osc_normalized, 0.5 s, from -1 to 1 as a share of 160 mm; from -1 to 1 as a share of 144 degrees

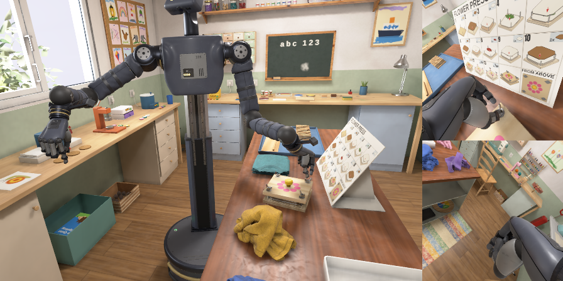R 577 -445 294, 0 -1 -100, 100 0 0, 0, tips 21 44 80, 17 48 125, 6 43 74, -10 40 66, -22 39 60. L 422 464 95, 16 12 -98, 61 -79 0, 7, tips 15 -31 124, 15 -62 126, 6 -44 74, -10 -40 66, -21 -39 59. Base. Camera 1413 5 629, -94 4 -34, 6 100 -5

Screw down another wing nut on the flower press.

[0.000, 0.000, 0.000, 0.000, 0.000, 0.000, 1.00, 0.000, 0.000, 0.000, 0.000, 0.000, 0.000, 0.000, 0.000, 0.000, 0.000, 0.000, 0.000, 0.000, 0.000, 0.000, 0.000, 0.003, -0.138, -0.001, 0.002, -0.139, 0.87, 0.000, 0.000, 0.000, 0.000, 0.000, 0.000, 0.000, 0.000, 0.000, 0.000, 0.000, 0.000, 0.000, 0.000, 0.000, 0.000, 0.000, 0.000]
